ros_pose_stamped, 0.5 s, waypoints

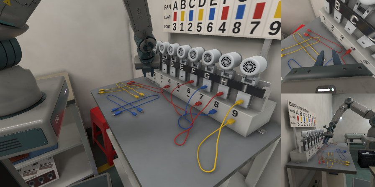R 557 179 918, 24 53 -82, 91 -41 0, 26. Camera 310 -468 1173, 26 85 -46, 94 -32 -7
pose: {position: {x: 0.5571, y: 0.1787, z: 0.9184}, orientation: {x: -0.799, y: -0.519, z: -0.255, w: 0.163}}
gripper: {position: 0.0262}

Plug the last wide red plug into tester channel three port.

pose: {position: {x: 0.5115, y: 0.2845, z: 0.8991}, orientation: {x: -0.606, y: -0.736, z: -0.190, w: 0.234}}
